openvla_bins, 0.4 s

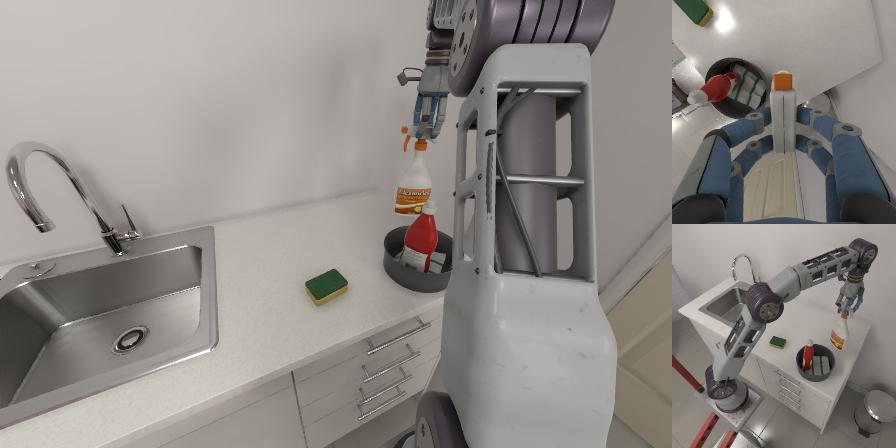R 240 -249 647, 1 84 55, 7 -55 83, 17, tips 19 -16 146, 18 17 146, -18 16 146, -18 -17 146. Camera 488, 0 -84 -55

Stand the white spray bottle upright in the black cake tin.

137 143 90 129 173 158 5 128 128 128 128 128 128 128 128 128 128 128 128
